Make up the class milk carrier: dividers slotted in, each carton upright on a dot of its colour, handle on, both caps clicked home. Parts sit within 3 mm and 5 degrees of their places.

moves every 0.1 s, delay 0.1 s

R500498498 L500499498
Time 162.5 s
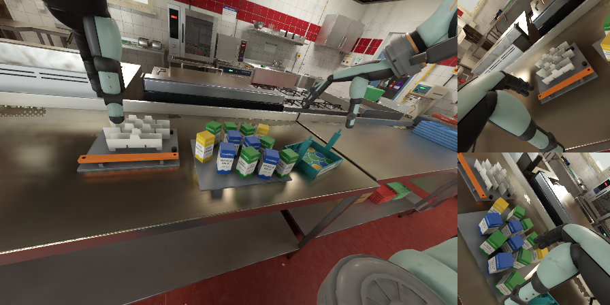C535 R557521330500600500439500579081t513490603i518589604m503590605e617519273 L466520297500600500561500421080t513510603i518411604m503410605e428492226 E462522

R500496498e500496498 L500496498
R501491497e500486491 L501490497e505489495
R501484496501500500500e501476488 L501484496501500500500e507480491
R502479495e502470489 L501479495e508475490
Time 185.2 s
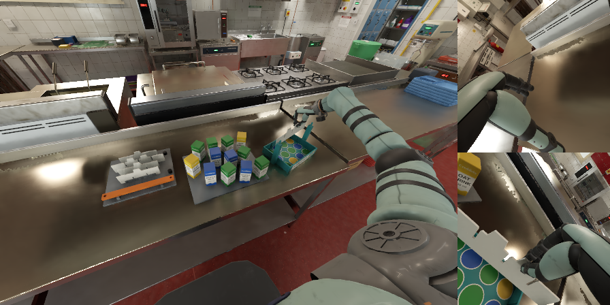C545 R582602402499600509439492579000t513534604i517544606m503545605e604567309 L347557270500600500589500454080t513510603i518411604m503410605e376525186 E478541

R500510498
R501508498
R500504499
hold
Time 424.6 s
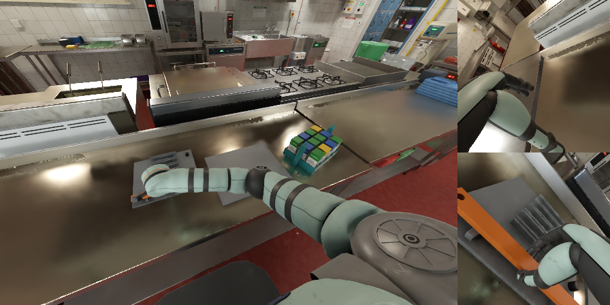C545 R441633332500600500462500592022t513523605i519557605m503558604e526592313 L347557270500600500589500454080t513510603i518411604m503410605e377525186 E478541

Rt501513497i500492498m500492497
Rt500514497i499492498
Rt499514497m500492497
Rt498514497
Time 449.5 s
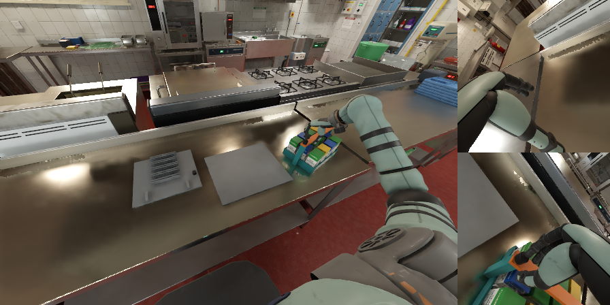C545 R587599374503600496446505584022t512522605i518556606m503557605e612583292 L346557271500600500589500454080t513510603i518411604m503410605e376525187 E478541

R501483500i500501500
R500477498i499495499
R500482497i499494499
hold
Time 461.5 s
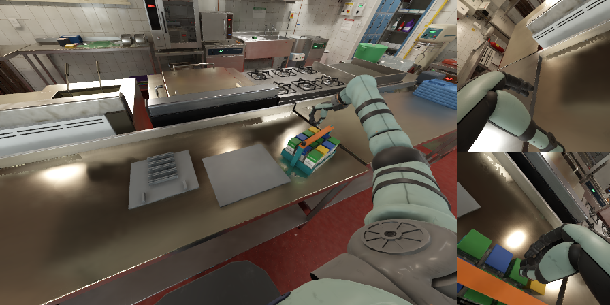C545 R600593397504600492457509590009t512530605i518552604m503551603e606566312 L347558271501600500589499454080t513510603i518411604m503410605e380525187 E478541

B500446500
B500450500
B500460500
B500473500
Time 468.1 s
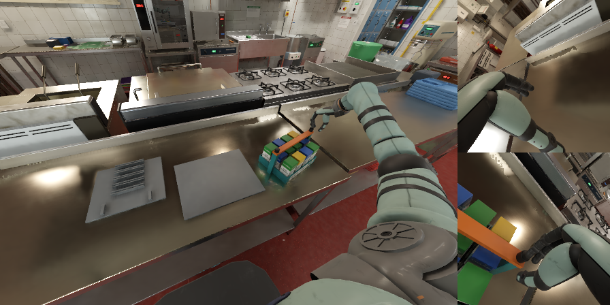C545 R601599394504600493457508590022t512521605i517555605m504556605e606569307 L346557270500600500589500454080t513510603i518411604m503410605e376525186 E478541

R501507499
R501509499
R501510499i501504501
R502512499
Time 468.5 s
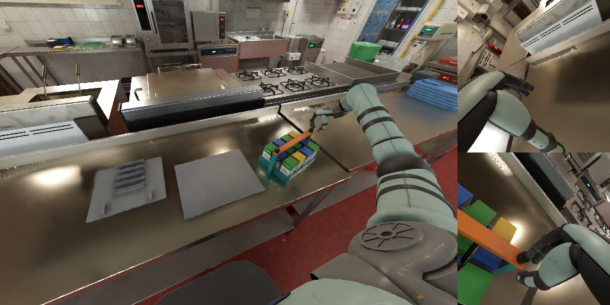C545 R601600395503600494457507590021t512521605i517554604m504556605e606569308 L346557271500600500589500454080t513510603i518411604m503410605e377525187 E478541

R502514498i501505502
R502515498i501506503
R502518498i501507503
R502520498i501508503
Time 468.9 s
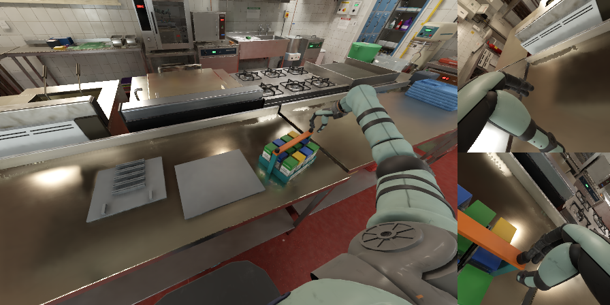C545 R601600396503600495458506590020t512521605i517553603m504556605e606570308 L346558271500600500589500454080t513510603i518411604m503410605e377525187 E478541

R503501502500500500500i502509504
R503501502i502510504
Ri502509502
hold
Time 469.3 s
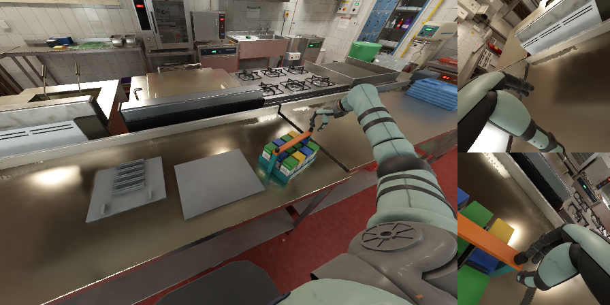C545 R601599396502600496458504591022t512521605i519556606m504556605e606570307 L346557271500600500589500454080t513510603i518411604m503410605e376525186 E478541

Ri500508501
hold
R500503500
R500498500i499507501
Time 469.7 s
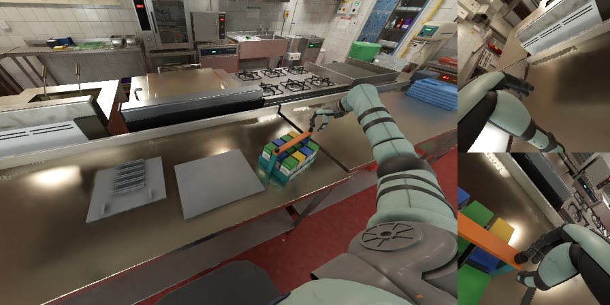C545 R601599396502600496458505591023t512521605i518557606m504556605e606570307 L346557271500600500589500454080t513510603i518411604m503410605e377525187 E478541

R501492500
R501482499i499500499
R500476498i500494499
R500483497i500494499
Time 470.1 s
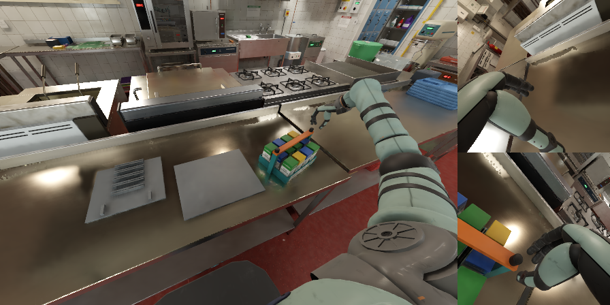C545 R601594395503600495458506590025t512521605i518562606m504556605e606568306 L346557270500600500589500454080t513510603i518411604m503410605e376525185 E478541

hold
R500498499
hold
R500498500t501498500i500502500m500503500
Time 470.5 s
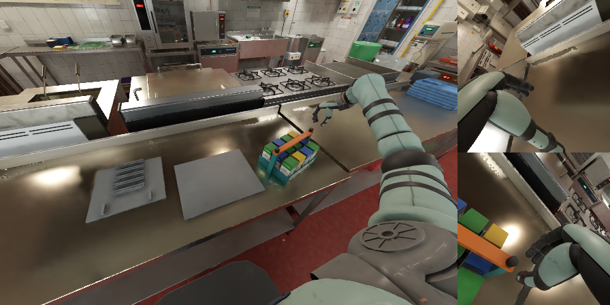C545 R601592395503600495458506590023t512521605i518557606m504556605e606566308 L346557270500600500589500454080t513510603i518411604m503410605e376525186 E478541

R500491499t501493500i500508500m500509500
R500482497t500487500i500513500m500514500
R503470493t500483500i500516500m500517500
R507463487t500483500i500516500m500516500
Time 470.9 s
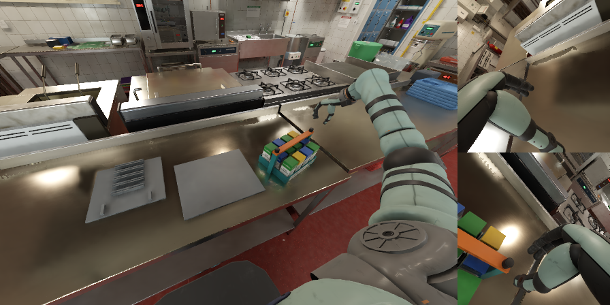C545 R601587394503600495458506590041t513513605i518567606m504567605e607564307 L346557270500600500589500454080t513510603i518411604m503410605e376525185 E478541

R513466477
R519474467i500506499
R522479461m500502500
R522482460
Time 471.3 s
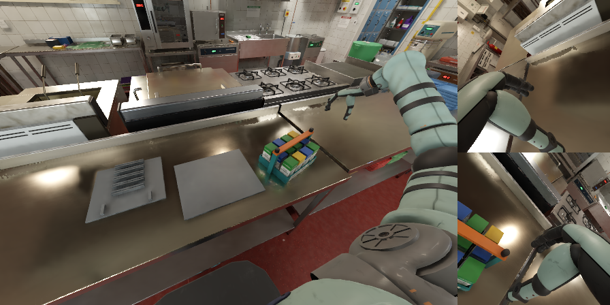C545 R608573384503600496458505591069t513499605i518580606m504580605e614557301 L346557270500600500589500454080t513510603i518411604m503410605e376525185 E478541

R521483461e517497473
R520485464
R515489472
R510492481
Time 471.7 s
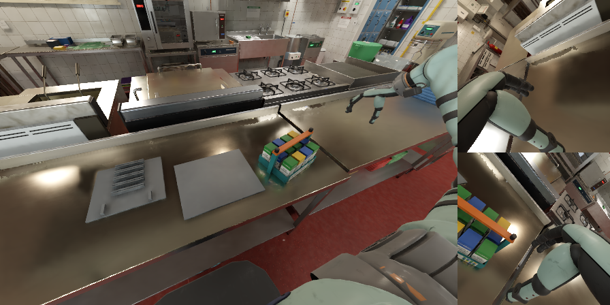C545 R617567368503600496458505591070t513498605i518581605m504580605e622556288 L346557271500600500589500454080t513510603i518411604m503410605e376525186 E478541

R506495490
L500499499
hold
hold
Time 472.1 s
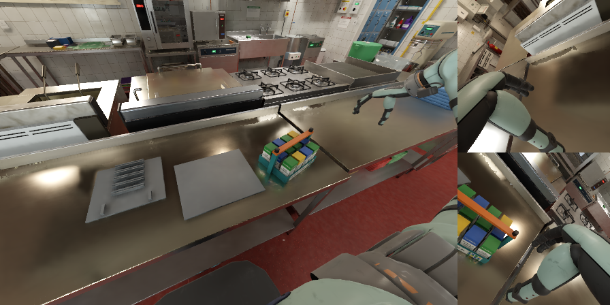C545 R619566365503600495458505590070t513498605i518581605m504580605e623556284 L346557271500600500589500454080t513510603i518411604m503410605e376525186 E478541

hold
hold
hold
hold
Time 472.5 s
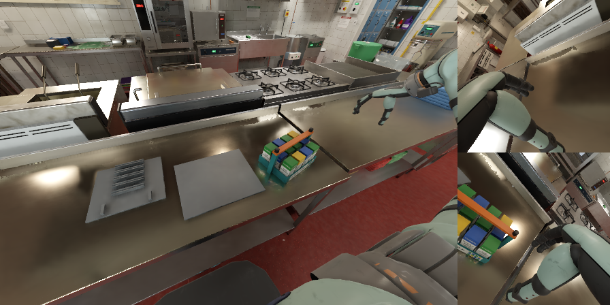C545 R619566365503600495458506590070t513498605i518581605m504580605e623556284 L346557271500600500589500454080t513510603i518411604m503410605e376525186 E478541

hold
hold
hold
hold
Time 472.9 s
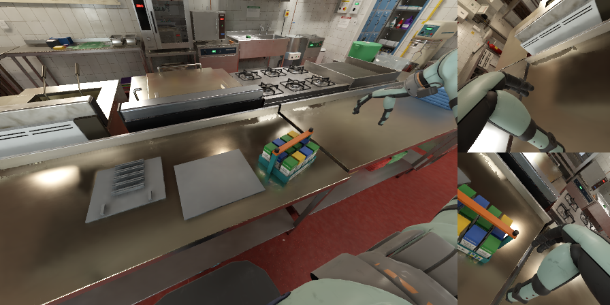C545 R619566365503600495458506590070t513498605i518581605m504580605e623556284 L346557271500600500589500454080t513510603i518411604m503410605e376525186 E478541

done
